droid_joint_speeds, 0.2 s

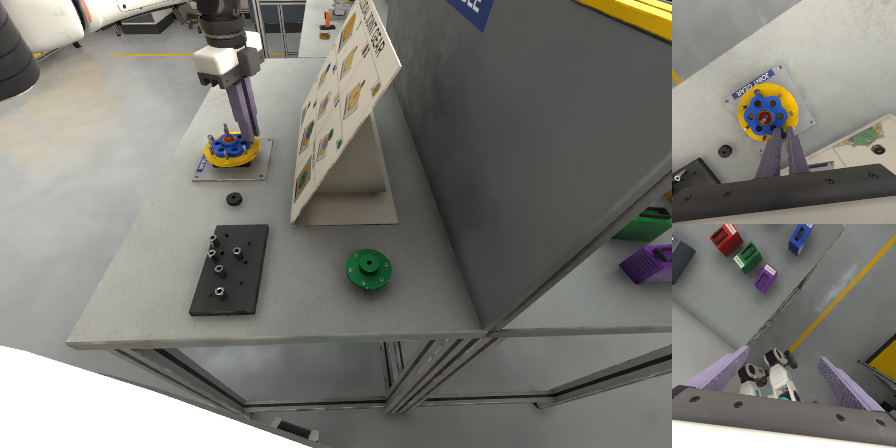R joints 154 69 -115 113 -55 114 -93, 310 -340 230, 0 0 -100, -64 -77 0, 128. L joints 106 32 -111 49 -72 90 -81, 610 334 61, 0 0 -100, 100 -9 0, 11. Torso joints 241. Base. Head 15 49. Camera 145 21 386, 63 17 -76, 27 -96 0

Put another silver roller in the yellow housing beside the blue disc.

[0.00, -0.01, 0.00, 0.00, 0.00, 0.00, 0.00, 0.00, -0.03, 0.00, 0.00, 0.00, -0.01, -0.03, 0.00, 1.00, 0.000, 0.000, 0.000, 0.00, 0.00, 0.00]
